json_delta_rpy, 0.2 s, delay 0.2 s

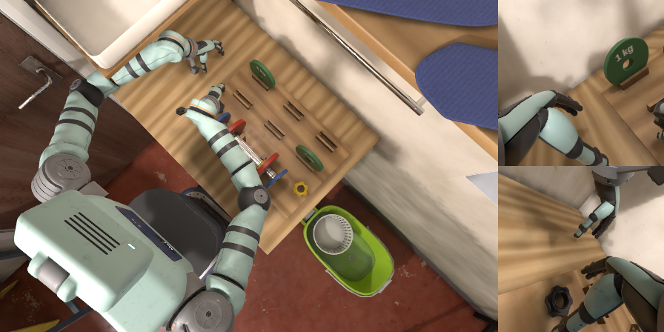R 506 187 67, 0 0 -100, 92 39 0, 81, tips 13 -10 103, 18 90 104, 3 90 105. L 606 285 90, 0 -20 -98, -100 -1 0, 74, tips 13 4 105, 17 -82 106, 3 -83 105. Base. Camera 313 -148 1067, 10 10 -99, 65 -76 -1

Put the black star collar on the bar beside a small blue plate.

{"right": {"position": {"x": -0.1, "y": 0.4, "z": -0.8}}}
